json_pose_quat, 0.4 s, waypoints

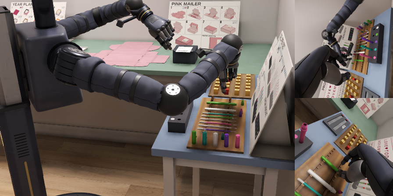R 611 -283 92, 3 -1 -100, 52 85 1, 6, tips 15 32 125, 16 62 126, 6 44 74, -10 40 66, -22 39 60. L 491 -79 227, 43 -22 -87, 3 97 -23, 9, tips 15 -30 124, 15 -63 125, 6 -44 74, -10 -40 66, -21 -39 60. Base. Camera -205 -1308 615, 40 83 -39, 89 -45 -5
{"right": {"position": [0.611, -0.283, 0.092], "rotation": [0.018, 0.271, 0.962, -0.002], "gripper": 0.006, "thumb": [0.015, 0.032, 0.125], "index": [0.016, 0.062, 0.126], "middle": [0.006, 0.044, 0.074], "ring": [-0.010, 0.040, 0.066], "little": [-0.022, 0.039, 0.060]}, "left": {"position": [0.491, -0.079, 0.227], "rotation": [0.221, -0.010, 0.968, -0.118], "gripper": 0.009, "thumb": [0.015, -0.030, 0.124], "index": [0.015, -0.063, 0.125], "middle": [0.006, -0.044, 0.074], "ring": [-0.010, -0.040, 0.066], "little": [-0.021, -0.039, 0.060]}, "base": [0.000, 0.000, 0.000]}

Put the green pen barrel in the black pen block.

{"right": {"position": [0.628, -0.281, 0.044], "rotation": [-0.144, 0.354, 0.922, 0.056], "index": [0.016, 0.062, 0.125]}, "left": {"thumb": [0.015, -0.029, 0.124], "index": [0.015, -0.064, 0.125], "ring": [-0.010, -0.040, 0.065], "little": [-0.021, -0.039, 0.059]}}
